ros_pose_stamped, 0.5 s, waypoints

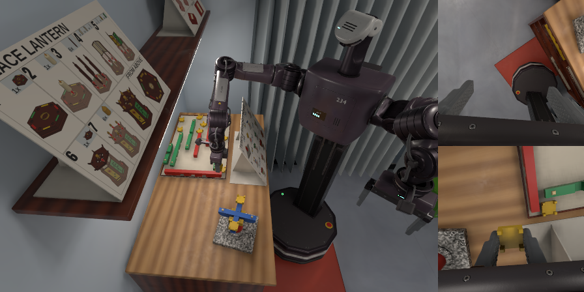R 473 -305 956, -1 1 -100, -83 -55 0, 33. L 459 306 1233, 0 1 -100, 0 -100 -1, 110. Base. Camera 981 235 1806, -50 -52 -69, -70 71 -3
right_pose: {position: {x: 0.4727, y: -0.3052, z: 0.9555}, orientation: {x: -0.882, y: 0.472, z: 0.005, w: 0.001}}
right_gripper: {position: 0.0334}
left_pose: {position: {x: 0.4586, y: 0.3056, z: 1.2332}, orientation: {x: -1.000, y: -0.001, z: -0.002, w: 0.004}}
left_gripper: {position: 0.1100}
base: {forward: 0.0000, left: 0.0000, turn_left: 0.000}

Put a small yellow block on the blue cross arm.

right_pose: {position: {x: 0.5964, y: -0.1648, z: 0.9983}, orientation: {x: -0.862, y: 0.506, z: 0.002, w: 0.001}}
right_gripper: {position: 0.0000}
left_pose: {position: {x: 0.4584, y: 0.3058, z: 1.2334}, orientation: {x: -1.000, y: -0.001, z: -0.002, w: 0.003}}
base: {forward: 0.0000, left: -0.0001, turn_left: 0.000}
